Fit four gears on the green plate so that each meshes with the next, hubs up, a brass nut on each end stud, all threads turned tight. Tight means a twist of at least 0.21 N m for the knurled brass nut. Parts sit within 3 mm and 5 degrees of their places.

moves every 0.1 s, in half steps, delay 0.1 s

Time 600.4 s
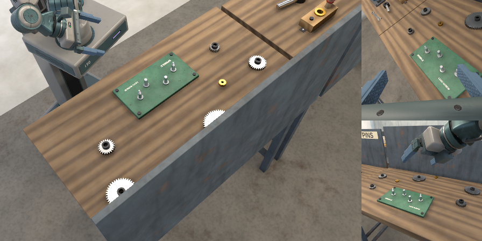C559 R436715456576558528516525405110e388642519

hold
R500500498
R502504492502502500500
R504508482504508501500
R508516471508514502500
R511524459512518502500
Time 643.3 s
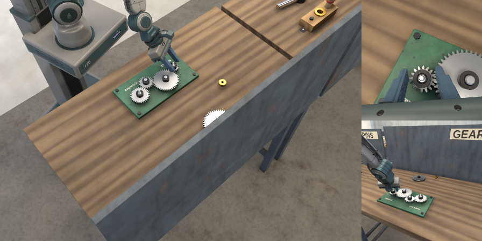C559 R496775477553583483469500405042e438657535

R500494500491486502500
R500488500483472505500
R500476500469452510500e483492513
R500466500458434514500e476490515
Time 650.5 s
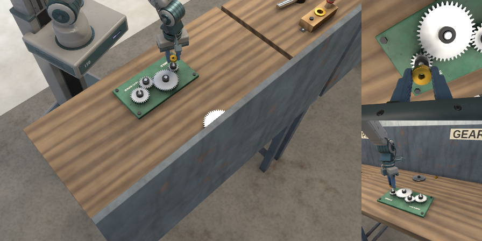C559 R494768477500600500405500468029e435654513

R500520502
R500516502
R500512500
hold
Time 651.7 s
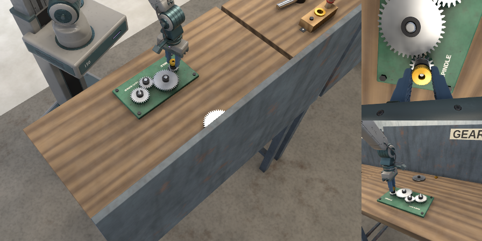C559 R494773478501600500429500570029e441657522

R500502500502626502500e522518539
R500502500502626502500
R500502500502624502500
R500502500502624502500e526526542
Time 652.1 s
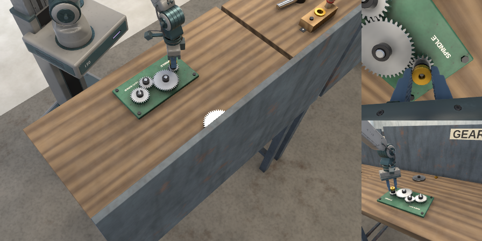C559 R494772478500600500511500599029e445661530

R500502500502626500500
R500504500500626500500e527532545
R500504500500624502500
R500504500502624502500e530538543
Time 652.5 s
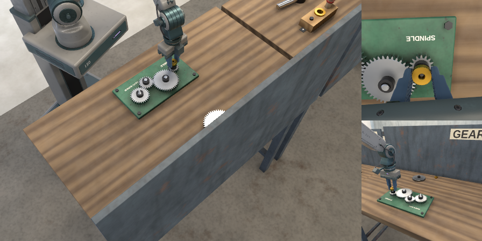C559 R494772478500600500584500554029e451667539

R500504500502626502500
R498504500500626502500e530544543
R498504500500626502500
R498504500500626502500e529550539
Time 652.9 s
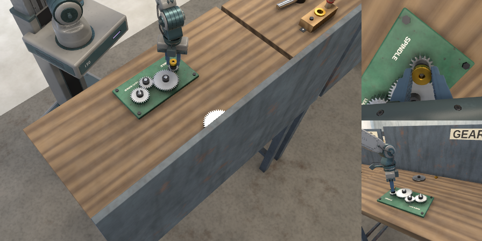C559 R494772478500600500595500468029e456675548

R498504500500626502500
R498504500500624502500
R498504500502624502500e527552528
R498504500502626502500
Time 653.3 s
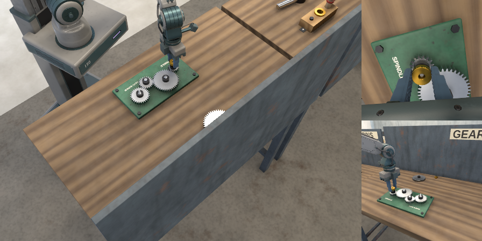C559 R494772478501600500544499410029e460682553

R500504500502626502500
R500504500502626502500e521550517
R500504500502618502512
R500504500502578502500
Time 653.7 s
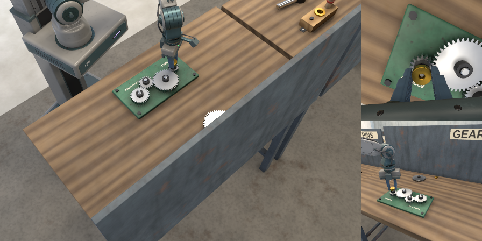C559 R494773478501600500457500410029e464692558

R498504498502526502500
R496500497500458500500e497488493
R498500500500406500500
R500500502500380498500e483458482
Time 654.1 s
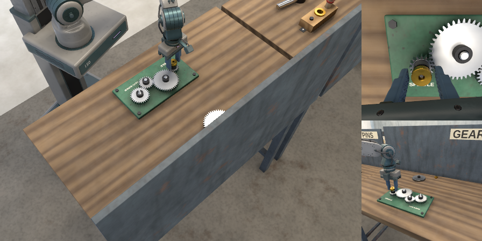C559 R494773477500600500438500421041e465695559

R500500500500374498500
R498500500500374500500e480456477
R498500500500374500500
R500500498500374498500e480456471
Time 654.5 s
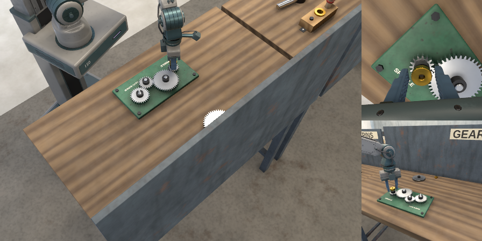C559 R494773478500600500532500405041e460683553

R500498498500376498500
R500498500500376498500
R500500500500374498500e477456464
R500500500500374498500
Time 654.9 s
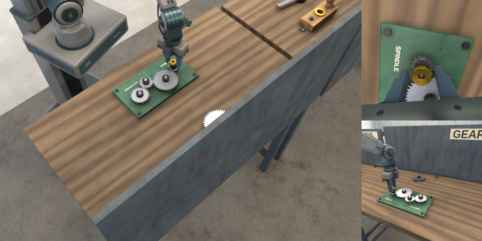C559 R494773478500600500589500455041e456676548

R500500500498376500500
R500498500498376500500e473464462
R498498500500376498500
R500500500500374498500e476470458
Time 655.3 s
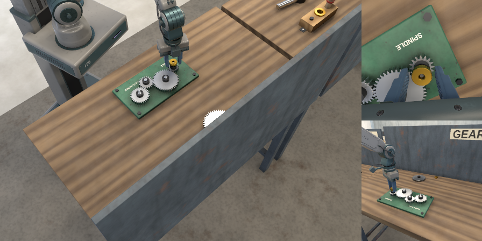C559 R494773478500600500586500552041e450666537

R500500498500374500500
R500500500500374500500
R500498500500376500500
R500498500500376498500e479480463
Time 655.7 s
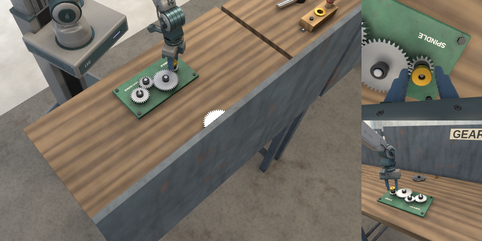C559 R494773478500600500523500597041e446662530

R500498500500376498500
R500500500500376500500
R498500500498376500500e481488465
R500500500498374498500
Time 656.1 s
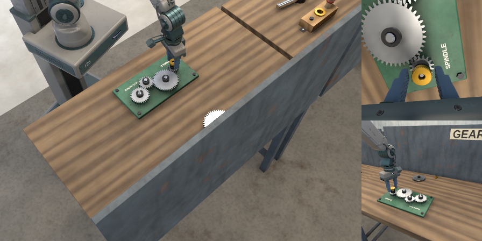C559 R494773478500600500439499579041e442658522

R500498500500382498500
R500498498500426500500
R500500500500472500500
hold
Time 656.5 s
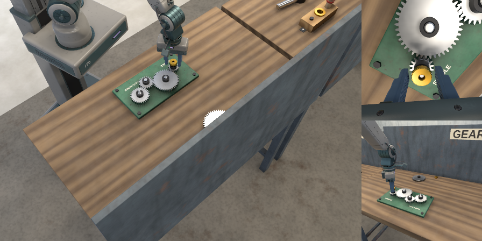C559 R494773477500600500401500514041e439656516

R500500500500500500500
R500500498500500500460
R500500500500502500500e505502507
R500500500500514500500
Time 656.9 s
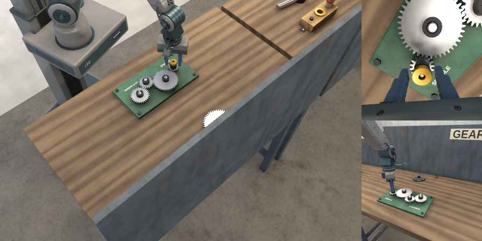C559 R494773478500600500401500513036e439656516

R500500500500554500500
R500500500500596500500
R500500500500620500500e517512536
R500500500502626500500
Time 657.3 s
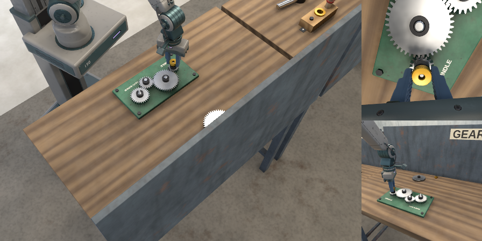C559 R494773478500600500417500556029e441657521

R500502500502626500500
R500502500502624502500e522518539
R500502500502624502500
R500502500502626502500
